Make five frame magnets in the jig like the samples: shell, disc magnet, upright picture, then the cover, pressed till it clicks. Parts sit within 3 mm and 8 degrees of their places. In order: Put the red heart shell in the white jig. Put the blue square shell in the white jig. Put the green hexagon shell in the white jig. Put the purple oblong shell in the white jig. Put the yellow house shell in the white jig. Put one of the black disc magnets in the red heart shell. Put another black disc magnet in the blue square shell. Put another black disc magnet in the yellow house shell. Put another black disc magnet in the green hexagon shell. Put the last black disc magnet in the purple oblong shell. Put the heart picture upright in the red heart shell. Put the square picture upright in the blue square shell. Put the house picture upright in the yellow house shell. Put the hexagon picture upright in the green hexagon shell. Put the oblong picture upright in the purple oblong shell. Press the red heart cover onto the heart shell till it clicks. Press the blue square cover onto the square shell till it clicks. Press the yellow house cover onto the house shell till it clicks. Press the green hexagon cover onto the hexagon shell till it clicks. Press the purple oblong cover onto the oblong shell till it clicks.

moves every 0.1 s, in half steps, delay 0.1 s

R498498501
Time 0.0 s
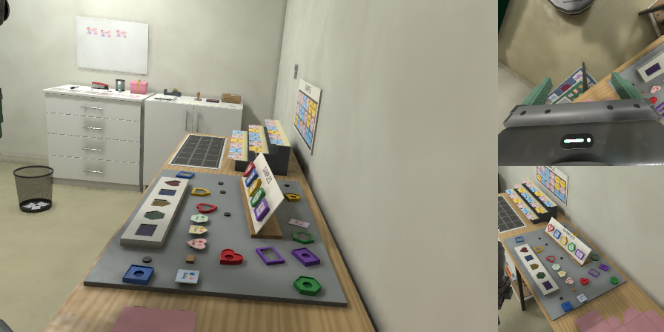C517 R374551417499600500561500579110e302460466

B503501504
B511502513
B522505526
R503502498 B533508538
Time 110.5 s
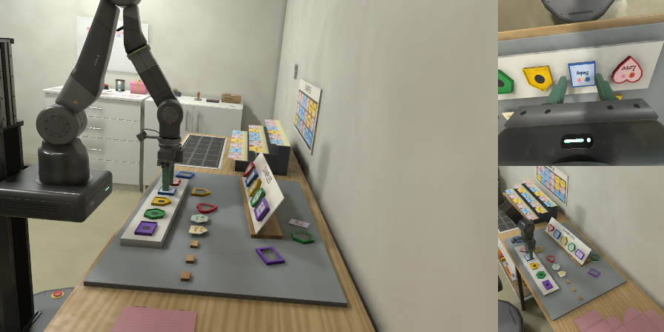C517 R447607531500600500501500600052e408466542

R549482407
R558488395
R562496390
R560502391
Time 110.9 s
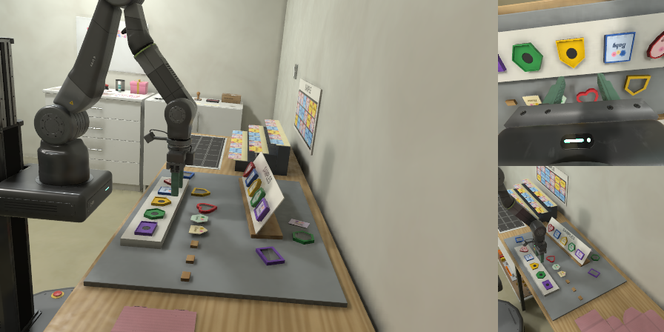C517 R459604511500600500501500600059e411467533

R560508391
R560514394
R553520404
R544520419
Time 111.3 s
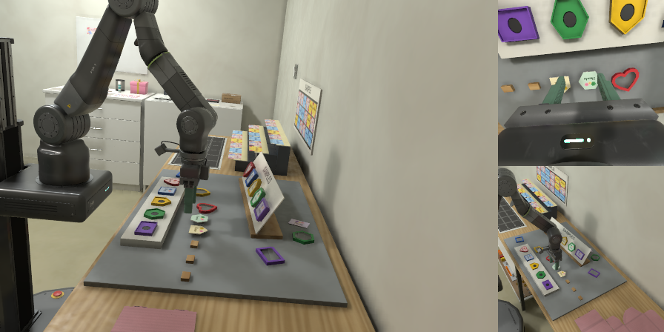C517 R471606488500600501501499600059e421474520

R529518445
R515516471
R504508489
hold
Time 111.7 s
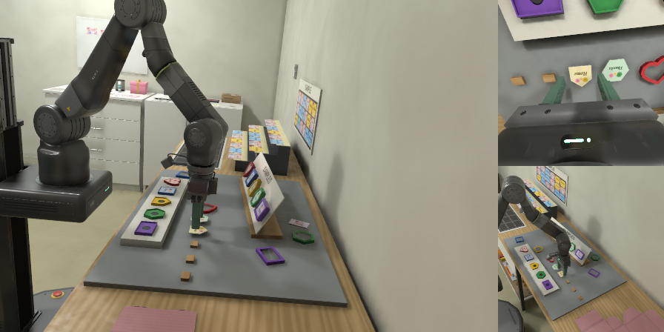C517 R477610477500600500501500600059e428480513

R500498503
hold
hold
hold
R497498502
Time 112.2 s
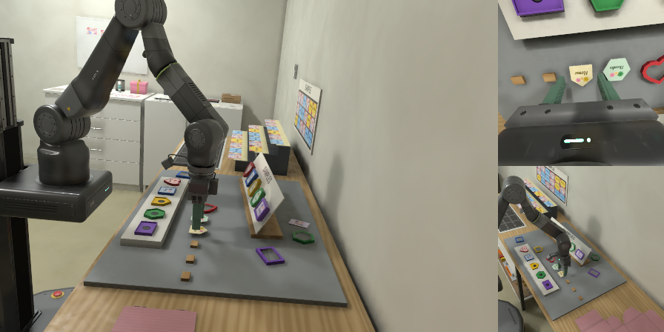C517 R477610478500600500501500600059e429481512

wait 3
R497512502
R497524502
R498526501
R498516501
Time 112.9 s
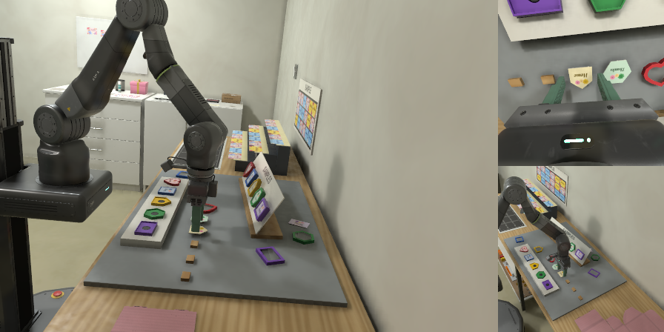C517 R477613478500600500501500600059e430482512

R498506501
hold
hold
R498498501500500500482
hold
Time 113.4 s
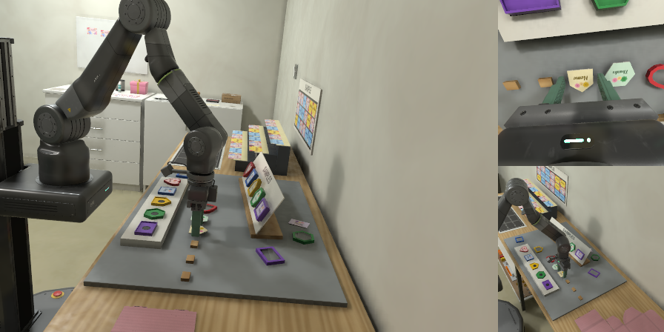C517 R477615478500600500501500600059e431483512

hold
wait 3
R498500501500500500496
hold
hold
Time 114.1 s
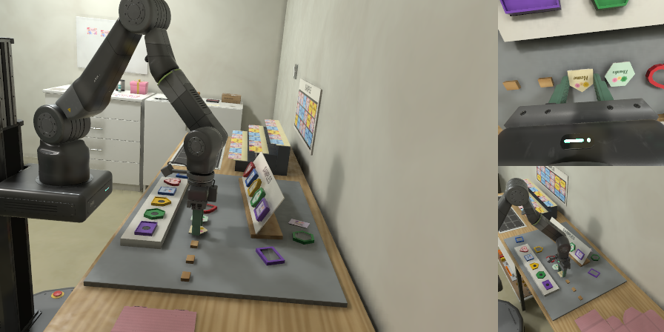C517 R477615478500600500501500600044e431483512

R497486502
R492474509
R472466529
R451466551
R434470568
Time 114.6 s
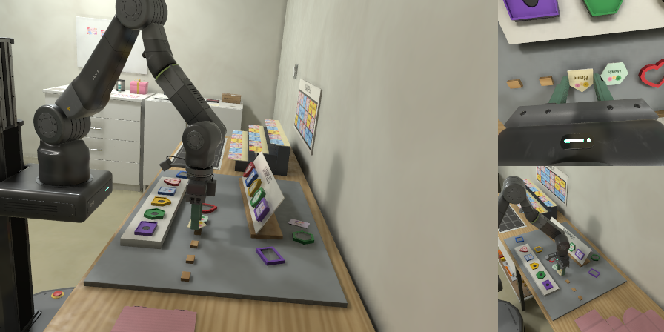C517 R475611480500600500501500600044e428480514

R424474578
R420482584
R420488584
R427496576
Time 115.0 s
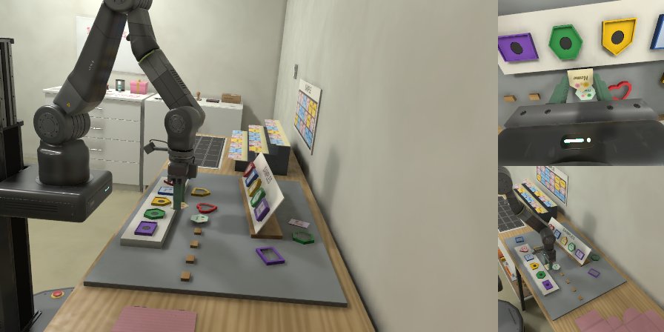C517 R460606496500600500501500600044e416470524

R437502563
R457508543501498502500
R475510524
R490506510
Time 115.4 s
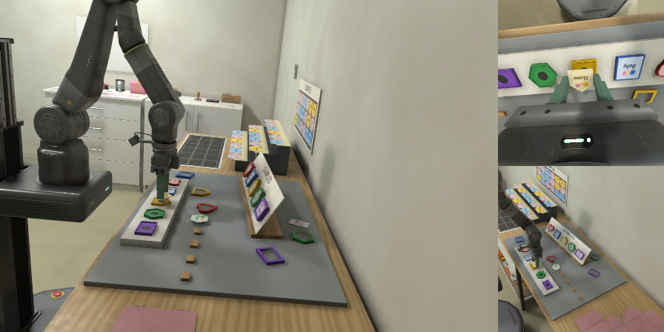C517 R447606509500600500500500600044e408466531

hold
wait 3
R500500500
hold
hold
